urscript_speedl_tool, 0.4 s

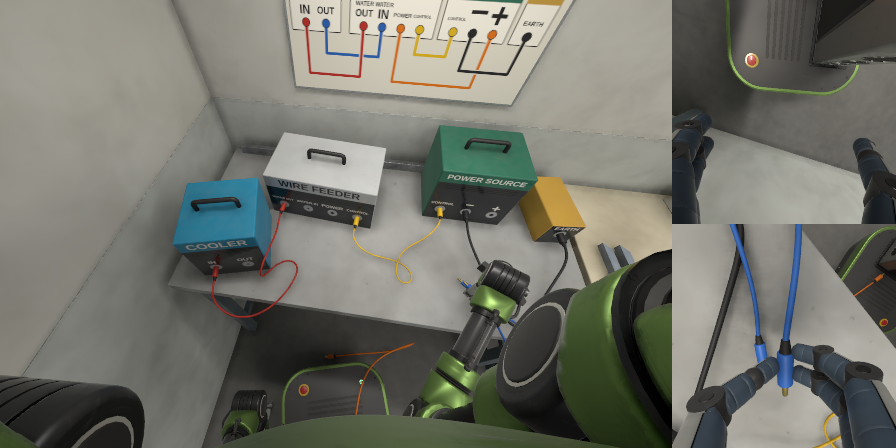R 411 783 270, -1 100 5, -75 2 -66, 10, tips 0 -12 145, 12 15 146, -12 13 147. L -215 1069 -90, 0 100 -1, 12 -1 -99, 126, tips 0 75 145, 12 -74 147, -12 -74 147. Base. Head -7 57. Camera 1722, 0 84 54, 100 0 0

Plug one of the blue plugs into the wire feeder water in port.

speedl(in_tool([0.000, 0.000, 0.000, 0.00, 0.00, 0.00]), a=5) # right
rq_move(255) # right
set_thumb([0.000, 0.000, 0.000]) # right
set_index([0.000, 0.000, 0.000]) # right
set_middle([0.000, 0.000, 0.000]) # right
speedl(in_tool([0.000, 0.000, 0.000, 0.00, 0.00, 0.00]), a=5) # left
rq_move(0) # left
set_thumb([0.000, 0.000, 0.000]) # left
set_index([0.000, 0.000, 0.000]) # left
set_middle([0.000, 0.000, 0.000]) # left
set_base([0.000, 0.000, 0.000])
set_head([0.00, 0.00])
